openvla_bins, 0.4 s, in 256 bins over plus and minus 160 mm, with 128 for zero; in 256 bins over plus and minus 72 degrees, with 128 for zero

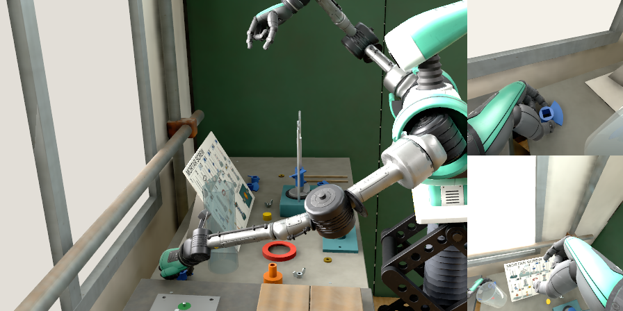R 73 -325 1563, -29 95 -8, -74 -17 64, 28, tips 15 17 125, 15 76 126, 7 44 74, -10 41 66, -22 39 59. L -147 324 1487, 16 62 77, 97 3 -23, 15, tips 15 -25 124, 15 -67 125, 7 -45 64, -10 -42 57, -22 -42 52. Base. Camera 795, -5 -95 -32

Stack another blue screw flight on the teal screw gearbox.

128 128 128 128 128 128 74 128 128 128 128 128 128 128 128 128 128 128 128 128 128 128 128 129 127 129 127 128 58 128 133 128 128 122 128 128 128 130 128 128 129 128 128 129 128 128 128
